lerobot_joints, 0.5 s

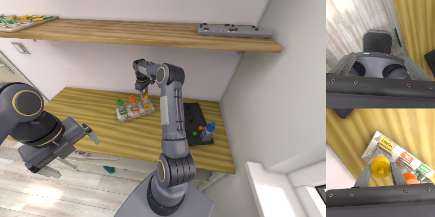R joints 36 40 13 58 -27 74 152, 518 -522 160, 0 0 -100, -11 99 0, 42. L joints -58 19 -7 89 -10 89 53, 308 -25 369, 0 0 -100, 0 -100 0, 110. Torso joints 557. Base. Head -54 47. Camera 19 -66 730, 40 -55 -74, -81 -59 0
{"right_j1.pos": 36.0, "right_j2.pos": 39.9, "right_j3.pos": 12.7, "right_j4.pos": 58.4, "right_j5.pos": -27.1, "right_j6.pos": 74.1, "right_j7.pos": 152.2, "right_grip.pos": 38, "left_j1.pos": -58.4, "left_j2.pos": 18.8, "left_j3.pos": -7.4, "left_j4.pos": 88.6, "left_j5.pos": -10.1, "left_j6.pos": 88.6, "left_j7.pos": 52.7, "left_grip.pos": 100, "t1.pos": 556.8, "forward.pos": 0.0, "left.pos": 0.0, "turn_left.pos": 0.0, "pan.pos": -53.9, "tilt.pos": 47.4}

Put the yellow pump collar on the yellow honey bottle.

{"right_j1.pos": 35.5, "right_j2.pos": 40.1, "right_j3.pos": 11.7, "right_j4.pos": 57.9, "right_j5.pos": -26.1, "right_j6.pos": 74.5, "right_j7.pos": 156.6, "right_grip.pos": 52, "left_j1.pos": -58.4, "left_j2.pos": 18.8, "left_j3.pos": -7.4, "left_j4.pos": 88.6, "left_j5.pos": -10.1, "left_j6.pos": 88.6, "left_j7.pos": 52.7, "left_grip.pos": 100, "t1.pos": 556.7, "forward.pos": -0.1, "left.pos": -0.2, "turn_left.pos": 0.0, "pan.pos": -53.8, "tilt.pos": 47.4}
